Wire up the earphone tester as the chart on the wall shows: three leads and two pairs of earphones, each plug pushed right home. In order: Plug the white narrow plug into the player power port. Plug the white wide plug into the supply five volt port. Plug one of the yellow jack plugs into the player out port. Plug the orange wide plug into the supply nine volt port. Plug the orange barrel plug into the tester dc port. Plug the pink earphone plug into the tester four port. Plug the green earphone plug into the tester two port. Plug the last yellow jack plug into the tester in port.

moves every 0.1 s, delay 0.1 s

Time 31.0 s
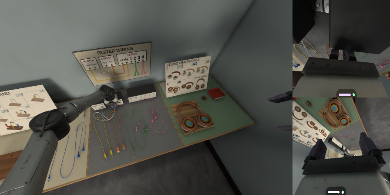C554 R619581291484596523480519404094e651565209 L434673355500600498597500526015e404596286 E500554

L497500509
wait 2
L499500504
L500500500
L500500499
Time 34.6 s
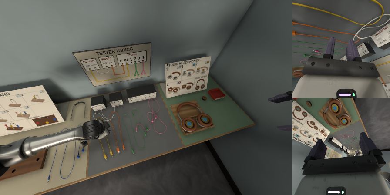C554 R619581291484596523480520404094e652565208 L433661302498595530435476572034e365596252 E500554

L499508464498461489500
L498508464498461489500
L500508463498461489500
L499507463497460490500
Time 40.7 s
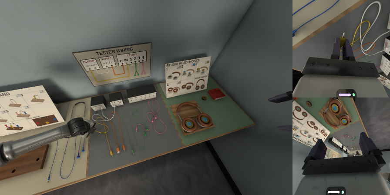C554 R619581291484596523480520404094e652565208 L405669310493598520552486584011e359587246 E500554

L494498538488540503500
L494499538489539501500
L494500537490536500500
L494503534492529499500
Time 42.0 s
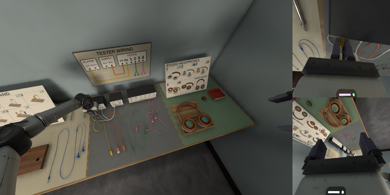C554 R619581291484596523480520404094e652565208 L400673339500600500596500526011e377592269 E500554

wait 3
L500500501
L499500503
L499500506
L499500507
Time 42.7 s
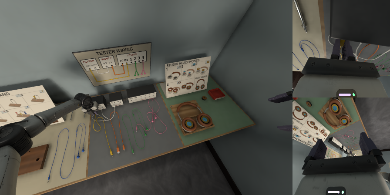C554 R619581291484596523480520404094e652565208 L399673340500600500596500527011e377592269 E500554

L499499507
L498499507500500501500
L498499506
L498499505
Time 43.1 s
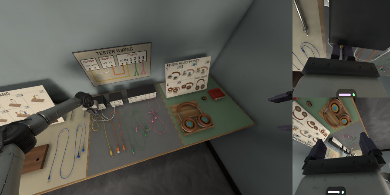C554 R619581291484596523480520404094e651565209 L399673342500600499596500526011e379593271 E500554

hold
L499499502501500500500
hold
hold
L499499503
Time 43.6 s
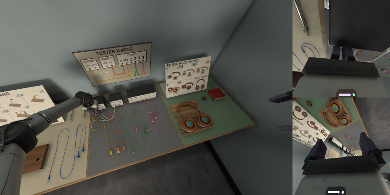C554 R619581291484596523480520404094e651565209 L399673343500600500597500526011e380593271 E500554

L499499505
L498499507
L497499509
L497499510
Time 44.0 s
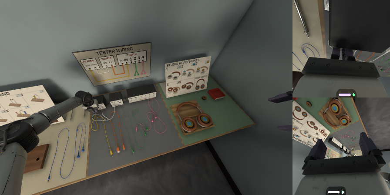C554 R619581291484596523480520404094e651565209 L398673344500600499597500526011e381593273 E500554

L497499509
hold
hold
hold
L498499508
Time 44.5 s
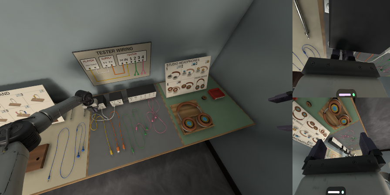C554 R619581291484596523480519404094e651565209 L398673345500600499597500526011e382593273 E500554

L497499509
hold
L498499508
L499499504
L500499500
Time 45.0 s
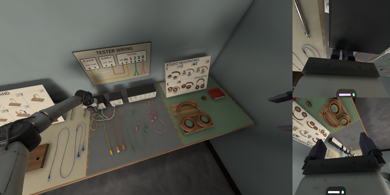C554 R619581291484596523480519404094e651565209 L398673345500600499597500526011e381593273 E500554

hold
hold
hold
L500499499500500500515
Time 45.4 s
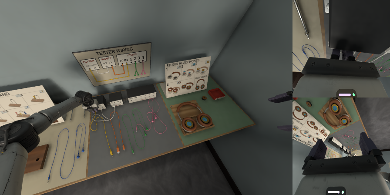C554 R619580291484596523480520404094e651565209 L398673345500600500596500526011e381593272 E500554

hold
hold
hold
hold
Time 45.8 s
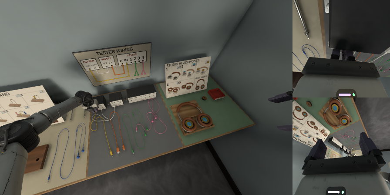C554 R619580291484596523480520404094e651565208 L398673344500600500596500526019e381593272 E500554

L500500500
hold
hold
L500499500500500500512
L500496498
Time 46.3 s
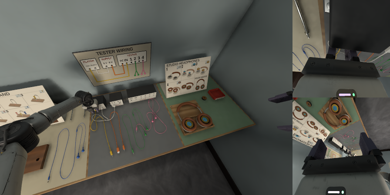C554 R619581291484596523480520404094e651565208 L398673344500600500596500526026e381593272 E500554

L502489495501498500500
L504484490501495500500
L509483485502487500500
L513485480504479500500e482486486
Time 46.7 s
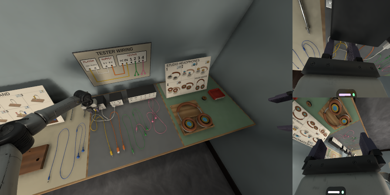C554 R619581291484596523480520404094e651565208 L399668341500600501595500532038e376589268 E500554

L517490477506471500500
L519493475507465499500
L520495473507462497500
L520495473508462496500
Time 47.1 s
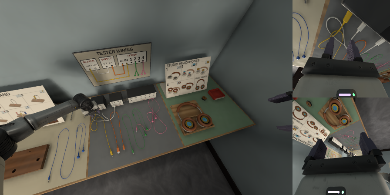C554 R619581291484596523480520404094e652565208 L406664333498600509577496564038e370586263 E500554

L521496474508462495500
L521496474508462494500
L521496474509462493500
L520495474509462492500
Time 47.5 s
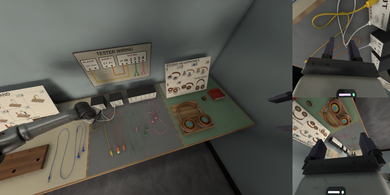C554 R619581291484596523480520404094e652565208 L414662322497598520531482593038e365587256 E500554

L520496474508462491500
L521498473507463490500
L521501473504463489500e499509495
L521504473502463487500
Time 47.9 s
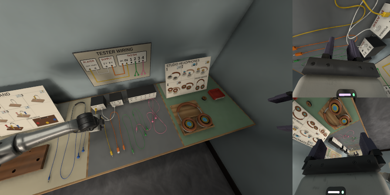C554 R619581291484596523480520404094e652565208 L423661310495595530476470592038e362591251 E500554

L521506472500463486500
L522507471499463486500
L522508471499463487500
L522508472498462487500
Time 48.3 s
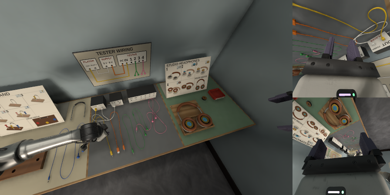C554 R619581291484596523480520404094e652565208 L432662299498596529427479565038e363596249 E500554

L521508472498462487500e506517498
L521508472498463488500
L521507472497463488500
L521507472497464488500
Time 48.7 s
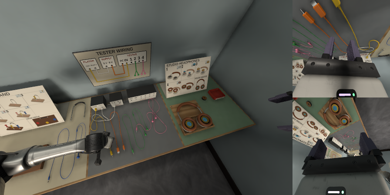C554 R619581291484596523480520404094e652565208 L442666285501597526401498510038e366607247 E500554

L519507476497468490500
L515506481497474493500
L509503488498484495500
L504501494499492497500
